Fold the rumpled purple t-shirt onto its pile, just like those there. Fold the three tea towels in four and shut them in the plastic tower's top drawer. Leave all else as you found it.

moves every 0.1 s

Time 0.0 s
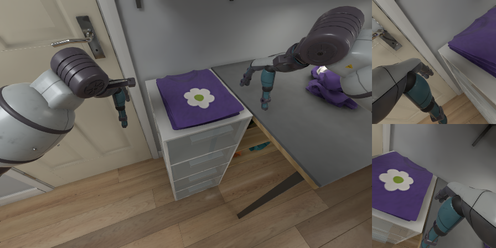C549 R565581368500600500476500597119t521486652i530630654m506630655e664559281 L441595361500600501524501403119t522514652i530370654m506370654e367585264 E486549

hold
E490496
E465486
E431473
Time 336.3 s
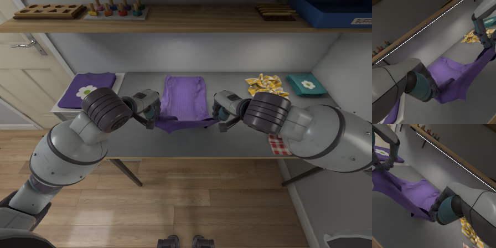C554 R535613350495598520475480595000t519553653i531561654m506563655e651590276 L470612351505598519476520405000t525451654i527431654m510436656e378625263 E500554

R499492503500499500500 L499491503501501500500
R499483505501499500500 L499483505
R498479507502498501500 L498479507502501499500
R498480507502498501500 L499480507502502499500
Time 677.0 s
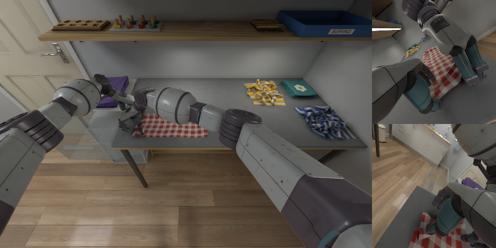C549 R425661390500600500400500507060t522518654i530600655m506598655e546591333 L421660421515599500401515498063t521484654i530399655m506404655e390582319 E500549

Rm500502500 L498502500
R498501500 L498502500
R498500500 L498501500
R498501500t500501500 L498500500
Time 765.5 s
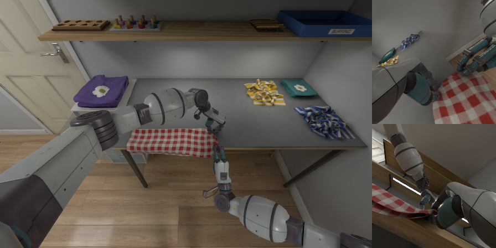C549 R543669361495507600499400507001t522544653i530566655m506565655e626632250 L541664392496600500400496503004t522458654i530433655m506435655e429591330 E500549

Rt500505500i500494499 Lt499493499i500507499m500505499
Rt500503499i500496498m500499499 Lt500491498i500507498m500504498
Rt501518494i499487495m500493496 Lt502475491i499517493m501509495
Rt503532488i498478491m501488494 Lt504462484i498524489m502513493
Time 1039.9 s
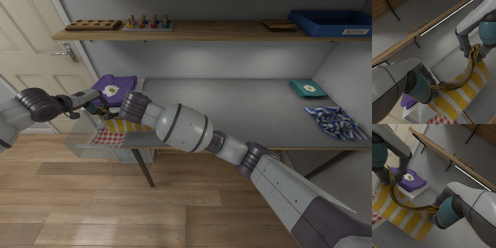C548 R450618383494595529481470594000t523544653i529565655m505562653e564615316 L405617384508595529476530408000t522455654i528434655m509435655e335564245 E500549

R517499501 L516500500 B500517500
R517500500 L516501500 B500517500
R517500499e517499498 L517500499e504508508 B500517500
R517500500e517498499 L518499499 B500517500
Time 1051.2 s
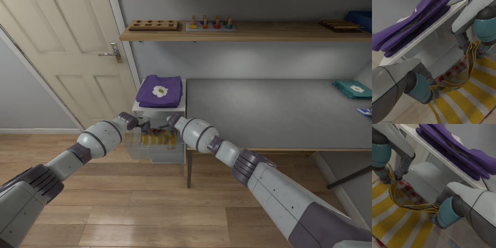C548 R477702420500600500481500598000t523544653i529565655m505562653e561620312 L431701420500600500479500402000t522455654i528435655m509436655e386613291 E500549

R500511509 L500511509
R500510508 L500510508
R500506504 L500506505
R501502501
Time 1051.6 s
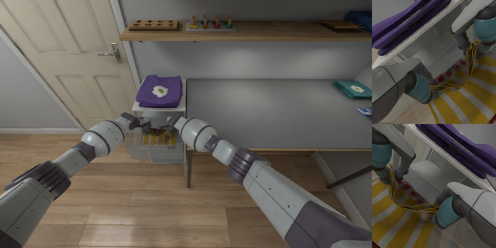C549 R477705422500600500481500598000t523544653i529565655m505562653e557619313 L431704423500600500479500402000t522455654i528435655m509436655e390614294 E500549

hold
hold
hold
hold
R500501502501500500500t503537484i499477489m502493496 L500501501501500500500t504463483i500523489m497513493
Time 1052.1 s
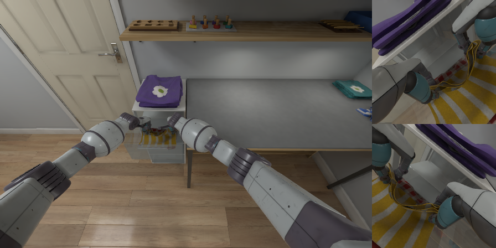C549 R478705422500600500481500598000t523544653i529565655m505562653e557619313 L431704423500600500479500402000t522455654i529435655m509436655e390614294 E500549

R499501503502501500500t501519493i500493496m501505499 L500501502502500500500t502481492i501507496m497500497
R499501503503501501500t499495499i500515501m500519501 L500501503503500499500t500505498i501487499m498485499
R499500503503501501500t498484500i500520501m500523501 L499501504503500499500t499516500i500479500m500480500
R500501503503501500500t498479501i500522500m500520501 L500501503503500499500t499520501i500478501m500481500
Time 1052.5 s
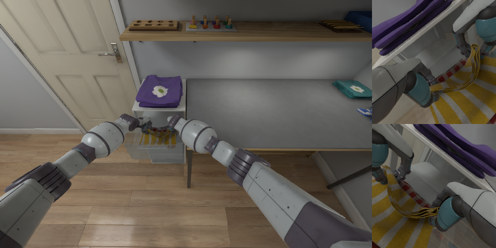C548 R477705424499600504482496598025t522536653i530581655m506583654e556620312 L431704424501600504479505402024t522464653i530419654m506419655e390615294 E500549

R500500504504501500500t499487501i500511500m500509501 L501500503503500500500t499513501i500488501
R500501504504501501500t500496500 L500500503503500500500t500504500i500497500m500496500
R500500503503501501500i500499500 L500500504504500499500i500501500
R499500503503502500500t500501500m500499500 L500501504504500499500
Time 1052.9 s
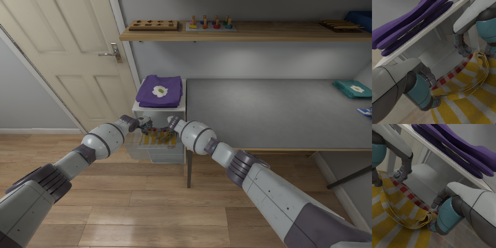C548 R477706426498600509484491598039t521528653i530588655m506588655e556621311 L431705426502600509480510403039t521472653i530412655m506412655e390616293 E500549

R499500504503502500500 L500501503503500499500i500501500
R499501503503501501500 L500501503503500499500
R500501503503501501500 L500501503503500500500
R500501503503500500500 L500501503502500500500
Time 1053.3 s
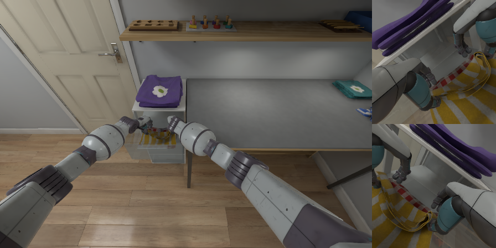C548 R477706427498599513486486598038t521529653i530587655m506587655e555622310 L431705427503599513480514403039t521472653i530413655m506412655e391617292 E500549

R500500504503500500500 L500500504502500500500
R500500504 L500500504502500499500
R499501503502500500500 L500501503502500499500
R499500504502500500500 L500500504502500500500
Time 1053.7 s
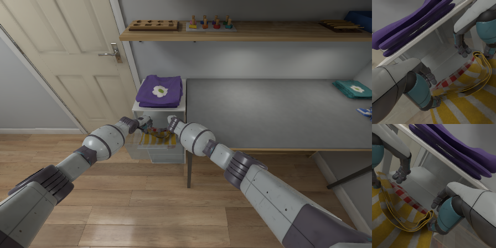C548 R477706429498599517485483597038t521529653i530587655m506587655e554622310 L431705429504599516480516403039t521472653i530413655m506412655e392617292 E500549

R500500503502500500500 L501500504502500500500
R500500504502500501500 L500500504502500500500
R500501503 L499501503502500500500
R500501503502500500500 L500500503502500499500
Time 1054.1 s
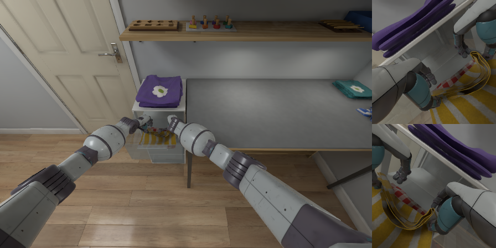C548 R477706430497598519485481597038t521529653i530587655m506587655e553622310 L431705431504598519480519404039t521472653i530413655m506412655e393617293 E500549

R500500504 L500500503
R500500503502500500500 L499500504502500500500
R500499504 L500500504502500500500
R500501502501500500500e501499502
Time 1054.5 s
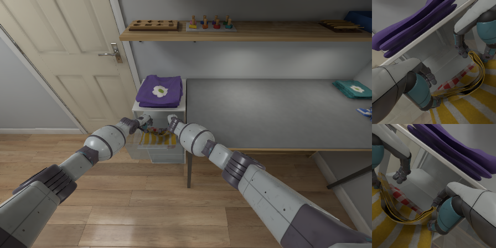C548 R477706432497598521485479597038t521529653i530587655m506587655e552622310 L431705432504598521480522404039t521472653i530413655m506412655e393618293 E500549

Re501498502
hold
hold
hold
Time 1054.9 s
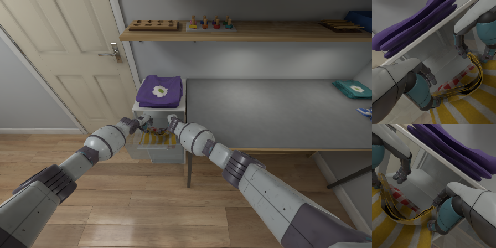C548 R477706432497598521485478597038t521529653i530587655m506587655e552621311 L431705432504598521480522405039t521472653i530413655m506412655e393618293 E500549

hold
hold
L503500500
L506501500
L508501500501500500500
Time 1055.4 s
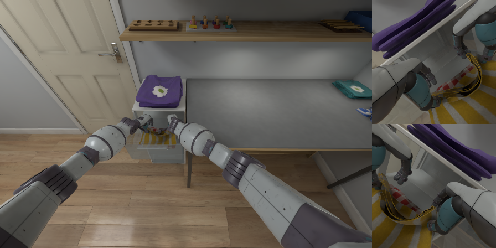C548 R477706432497598521485478597038t521529653i530587655m506587655e552621311 L433705432505598521480522404039t521472653i530413655m506412655e394618293 E500549

L507500500
L508500500501501500500
L508500501
R501500500 L507501500
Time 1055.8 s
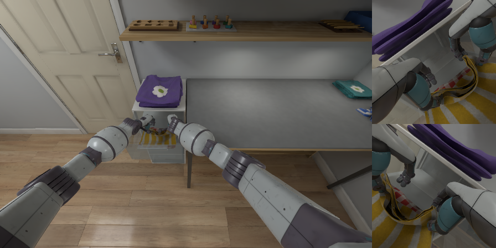C548 R477706432497598521485478597038t521529653i530587655m506587655e552621311 L436705432505597522479523405039t521472653i530413655m506412655e396619293 E500549

L507501500
L507500500501501500500
L507500500
L507501500501502499500
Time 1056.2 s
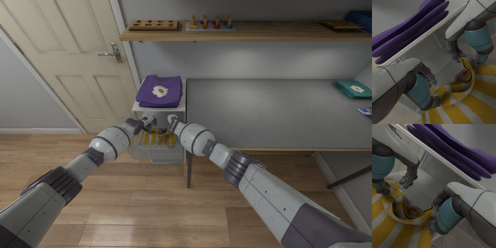C548 R477706432497598521485478597038t521529653i530587655m506587655e553621311 L439705432505597523478524405039t521472653i530413655m506412655e397620293 E500549

L507501501501503499500
L506500501501503499500
L506499501502503499500
R500500500501500501500 L507500500502504500500
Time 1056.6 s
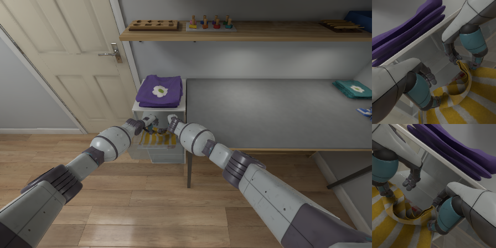C549 R477706432497598521485478597038t521529653i530587655m506587655e553621311 L442705433507597525474526407039t521472653i530413655m506412655e397619294 E500549

L507500501501504500500
L507500501501504499500
L506500501501504499500
L506501501502503499500
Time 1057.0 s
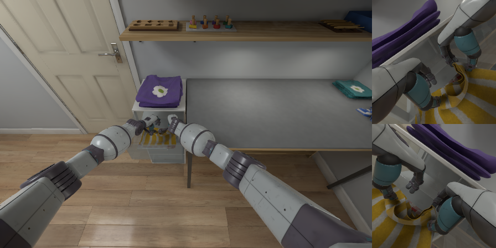C548 R477706432496597522486477596038t521529653i530587655m506587655e553622310 L445705433509596526469528409039t521472653i530413655m506412655e396617296 E500549

L506500501502503499500
R500500500 L507500500501504499500
L506499501501504500500
hold
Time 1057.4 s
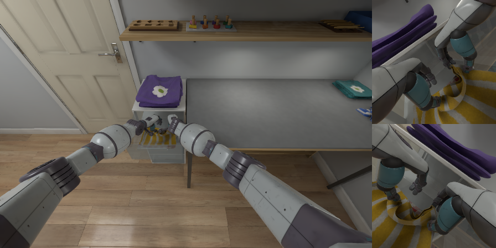C548 R477706432496597522486477596038t521529653i530587655m506587655e553622311 L448705434511595528465530412039t521472653i530413655m506412655e396614299 E500549

hold
hold
hold
hold
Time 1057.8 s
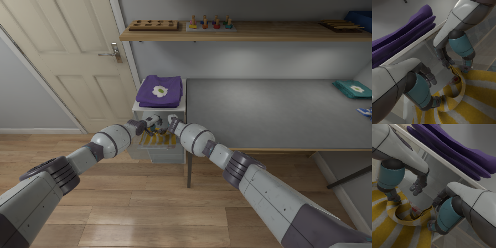C548 R477706432496597522486477596038t521529653i530587655m506587655e553622310 L448705434511595528464530412039t521472653i530413655m506412655e396614299 E500549

hold
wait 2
R500499501501500500500t500497500i500503500m500503500 L498500500500498500500
R500498501502500500500t500493500i500507500m500507500 L495500500499497500500
R500497500t500491500i500508500m500509500 L493500499499496500500
